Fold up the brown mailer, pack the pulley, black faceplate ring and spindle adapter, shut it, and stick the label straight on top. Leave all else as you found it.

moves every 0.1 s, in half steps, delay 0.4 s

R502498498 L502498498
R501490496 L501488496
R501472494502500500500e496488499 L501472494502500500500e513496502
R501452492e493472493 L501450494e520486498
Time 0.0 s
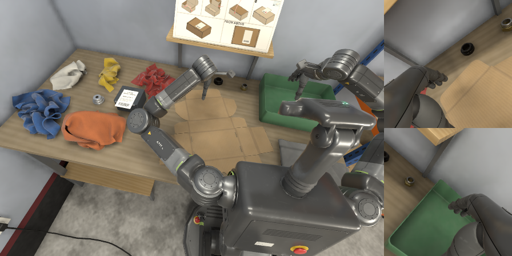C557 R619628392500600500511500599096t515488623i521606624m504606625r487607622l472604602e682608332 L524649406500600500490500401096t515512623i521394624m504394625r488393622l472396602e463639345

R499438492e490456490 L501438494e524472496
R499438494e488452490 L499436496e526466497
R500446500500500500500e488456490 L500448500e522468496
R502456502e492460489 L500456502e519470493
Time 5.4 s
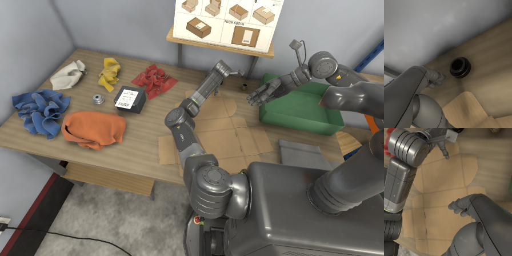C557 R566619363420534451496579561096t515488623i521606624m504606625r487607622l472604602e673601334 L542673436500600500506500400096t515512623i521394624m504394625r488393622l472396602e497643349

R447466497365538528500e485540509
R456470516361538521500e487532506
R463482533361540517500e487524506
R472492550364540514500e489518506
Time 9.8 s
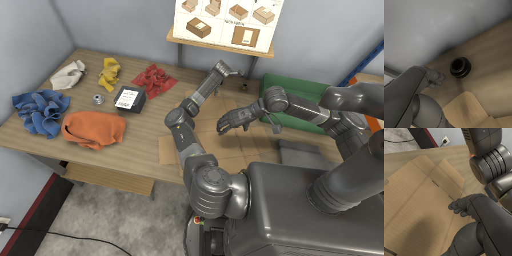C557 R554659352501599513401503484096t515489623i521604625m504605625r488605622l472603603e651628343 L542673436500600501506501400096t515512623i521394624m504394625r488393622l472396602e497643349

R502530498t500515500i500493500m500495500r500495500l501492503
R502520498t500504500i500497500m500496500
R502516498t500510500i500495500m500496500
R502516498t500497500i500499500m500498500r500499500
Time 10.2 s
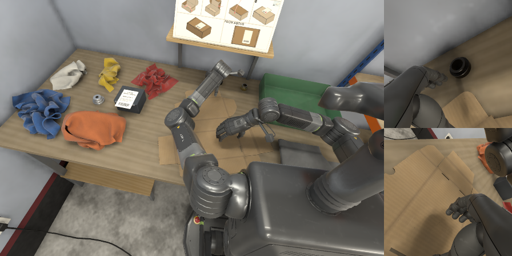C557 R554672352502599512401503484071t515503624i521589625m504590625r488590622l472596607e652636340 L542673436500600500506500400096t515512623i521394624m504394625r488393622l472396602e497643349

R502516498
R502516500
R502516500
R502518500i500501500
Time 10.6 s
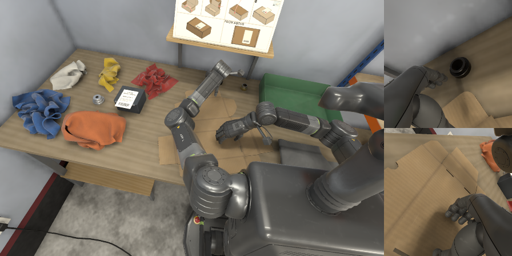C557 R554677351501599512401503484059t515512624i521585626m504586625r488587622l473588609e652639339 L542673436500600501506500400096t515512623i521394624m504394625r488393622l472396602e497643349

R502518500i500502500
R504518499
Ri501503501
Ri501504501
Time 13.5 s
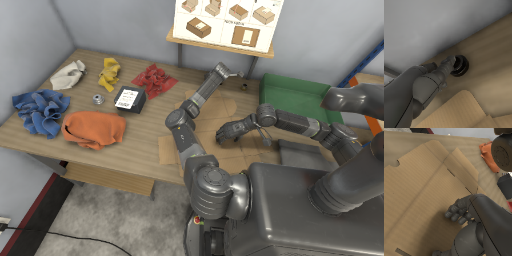C557 R554679351499599512401501484062t515508624i521585626m504586625r488586622l473588609e653641338 L543676436500600501506501400000t564404580i523420605m505416612r487421606l468431591e497644349

L501504484
L500500480
L499494484
L500484488504500501500m500501499
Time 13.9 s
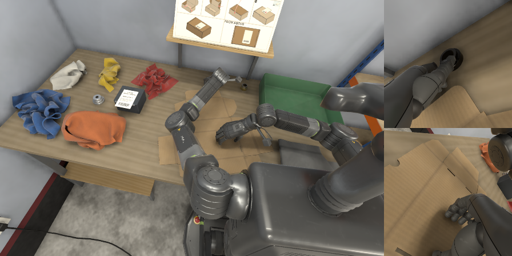C557 R554679352499599512401501484062t515508624i521585625m504586625r488586622l473588609e653641338 L543683436500600500505500400000t564404580i523420605m505416612r487421606l468431591e497646348

L501476492506500501500
Ri500510499 L501470494508500501500m500505498
L501468494508500501500m500507498
L501466492508500501500m500508498
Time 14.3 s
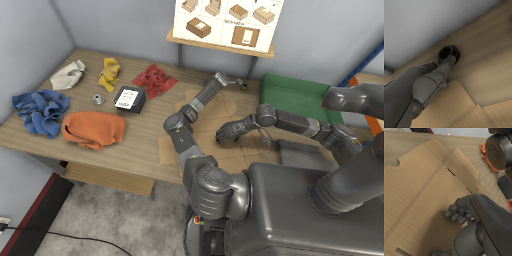C557 R554679352499599512401501484062t515508624i521585625m504586625r488586622l473588609e653641338 L543683433500600501505501400000t564404580i523420605m505413612r487421606l468431591e495647346

L500462490510500500500m500509498
L502460487510500500500
Ri500509500 L501456484512500500500m501510498
L502450479514500499500m501511498
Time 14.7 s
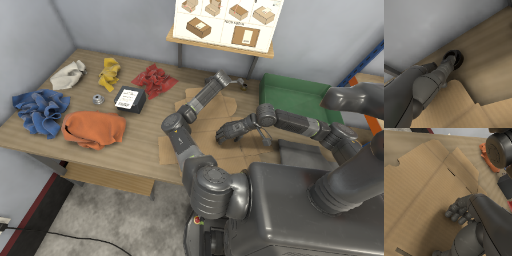C557 R554679352499599512401501484062t515508624i521585625m504586625r488586622l473588609e653641338 L543680432499600505505505400000t564404580i523420605m505411612r487421606l468431591e493647346

Ri500507501 L503446473516500501500m501512497
L505446469518500501500m500512497
Ri499504501 L505446462518500501500m500512497
Ri499499501 L507446458518500501500m500512497e479494494
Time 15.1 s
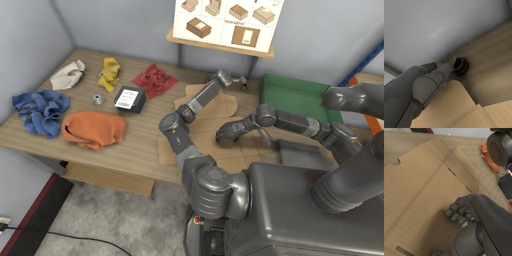C557 R554679351499599512401501483063t515508624i521588625m504586625r488586622l473588609e653641338 L543671431499599513505513401000t564404580i523420605m504412612r487421606l468431591e491646345

Ri498496501 L508450456516500501500
Ri498493501 L506458456516500501500
Rt500508500i498496501m500498500 L504486477506500501500m500512497
Rt501520498i498489501m500495499 L499530514488500500500
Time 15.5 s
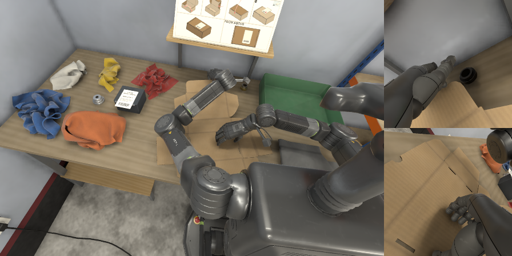C557 R554679351499599511401501483067t515508624i522595625m504586625r488586622l473588609e653641338 L544660426498597526505526403000t564404580i523420605m505414611r487421606l468431591e487646344

Rt502530495i498483501m500492499 L494566546473500499500m500511497
Rt502522496i498482500 L492584556469500497500m500510497
Rt499484501i499489500m500504501 L492582556471500499500
Rt498474503i498489500 L493574560473500499500m500505498
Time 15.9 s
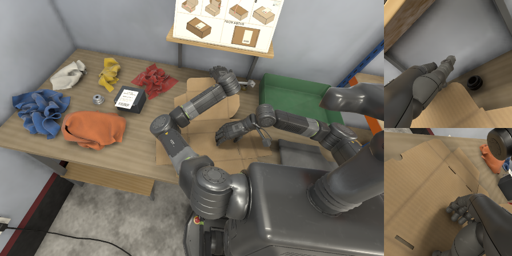C557 R553679351498599511401500483068t515508624i523596625m504586625r488586622l473588609e653641338 L545652420498593536505536407000t564404580i523420605m505415611r487421606l468431591e483645342

Ri499489500 L493550552482500499500m500493502
Rt500489500i498487500 L497526529m500491503
Rt500495500i498486500 Lm500492502
Rt500499500i498484500 Lm500496501
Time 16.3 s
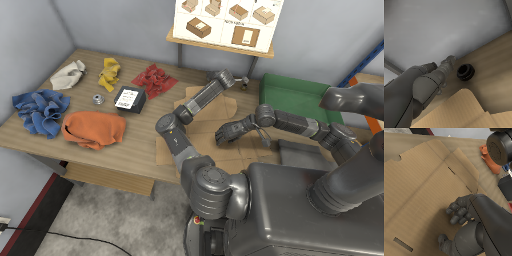C557 R553679351498599511401500483036t517535621i522593625m504578624r488586622l473588609e652641338 L543665428499598520505520402000t564404580i523420605m505423609r487421606l468431591e489646345

Ri499484500
Ri499484500
Ri500484500
Ri500485501 L502498500
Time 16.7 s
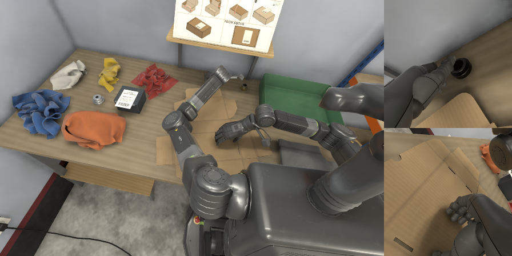C557 R553679351498599511401500483066t515508624i521592624m504585626r488586622l473588609e652641338 L542674436499600509505509401000t564404580i523420605m505418611r487421606l468431591e495645347

Ri500486501 L504498499
Ri500486501
hold
hold
Rt500504500i500491500m500497500r500497500l500498500 L496504503499510508500
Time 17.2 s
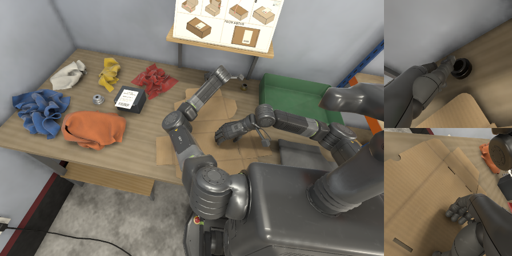C557 R553679351498599512401500483063t515508624i521586625m504585626r488586622l473588609e652641338 L542674436499600509505509401000t564404580i523420605m505416611r487421606l468431591e495645347

Rt500509501m500491500r500492500l500492500 L492510503499520514500
Rt500513501i500489500m500488500r500488500l500489500 L489514504500528520500e488488500
Rt500511500m500488500r500488500l500490500 L488512502500528520500
Rt500510500i500489500m500487500r500488500l500490500 L488514502500528520500
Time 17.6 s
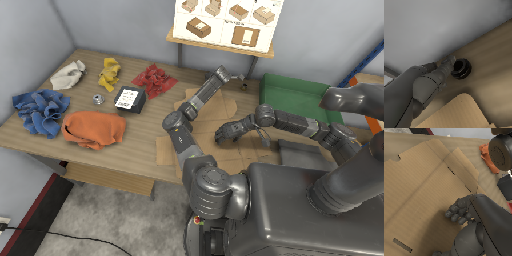C557 R553679351498599512401500483063t515508624i521585626m504585626r488586622l473588609e652641338 L542674436499600509505509401000t564404580i523420605m505416611r487421606l468431591e495645347

Rt500511500m500488500r500488500l500490500 L490516500500528520500
Rt500510500i500501500m500494500r500495500l500490500 L492518499500528520500
Rt500505500m500496500r500495500l500496500 L492520499499526518500
Rt500503499r500504500l500503500 L495524497500518512500
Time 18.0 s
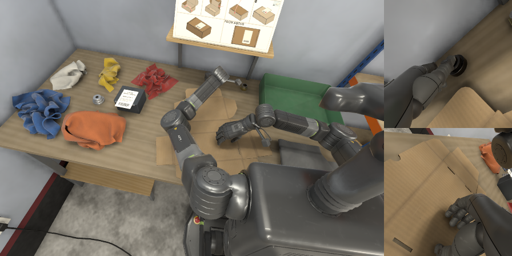C557 R553679351498599512401500483046t515519625i521586626m504574626r488575622l473577610e652641338 L540677437489599510488508401000t564404580i523420605m505416611r487421606l468431591e493643348

Rt501513496i500492500m500495498r500503500 L499526492501510506500
Rt503524492i500484500m500493497l500503500 L501518484
Rt503529488i500480499m500492496 L502506479500502500500
Ri500480499l500499500 L502498479500502500500
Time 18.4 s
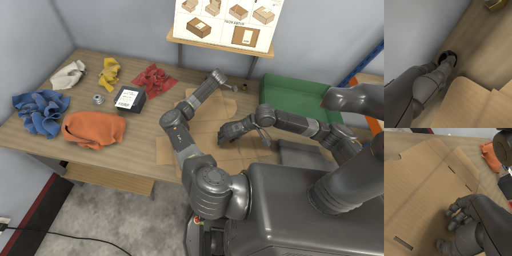C557 R553679351499599512401501484034t515528625i521588625m504564626r488566622l473566610e652641338 L538680437477597512468505405000t564404580i523420605m505416611r487421606l468431591e492643347

Rt501510495i500481498r500498500l500498500 L504498479500504500500
Rt500502500i500482498r500497500l500497500 L504498479
Rr500497500 L503498483
Rt500500501i500486499r500497500l500497500 L503498491498502500500
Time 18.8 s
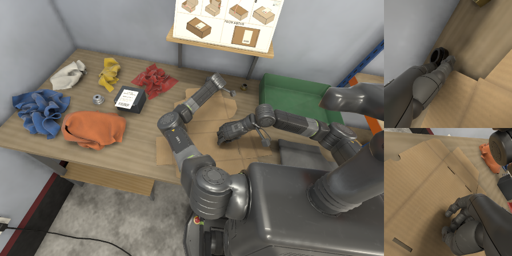C557 R553679351498599512401500483003t517553616i521585625m504555622r488568622l473571610e652641338 L537684434475596514464504407000t564404580i523420605m505416611r487421606l468431591e490645346

Rt500500501i500487499m500500501
Rt500498501i500488499m500501501r500498500l500498500
R502498498500500500500r500498500l500498500 L502498498
hold
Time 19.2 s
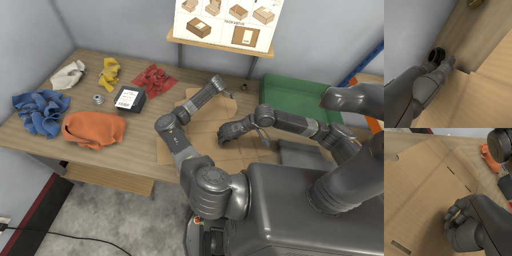C557 R553679351499599512401501484000t518558614i521577624m504554622r488566622l473568610e652641338 L538684431476596514462504408000t564404580i523419605m505416611r487421606l468431591e487646344

Ri500494499
hold
L500496498
R502498498t497476509i500504502m500507503
